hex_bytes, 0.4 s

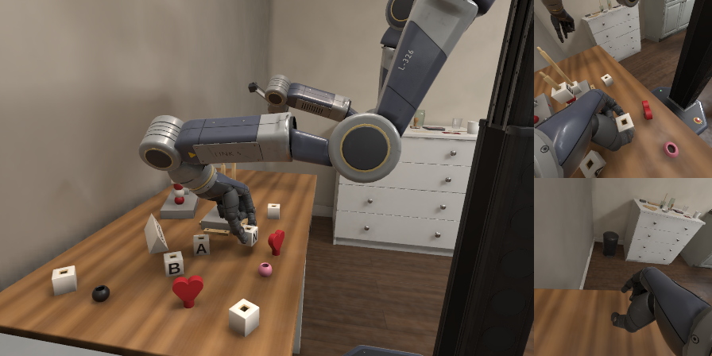R 11 199 1111, -34 91 22, 54 0 84, 27, tips 15 17 124, 15 76 126, 6 43 74, -10 40 66, -21 39 60. L -31 279 579, 36 92 -14, -36 0 -93, 14, tips 15 -26 124, 15 -66 125, 7 -44 69, -9 -41 61, -21 -40 56. Base. Camera 321, 1 28 96, 100 -2 0

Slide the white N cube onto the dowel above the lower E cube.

800800800800800800B6B8008008008008008008008008008008008008008008008B36ED4768247FC7B4FEC8008008008008008008017FF7DC7F97FB7D97FB8017E0800800800
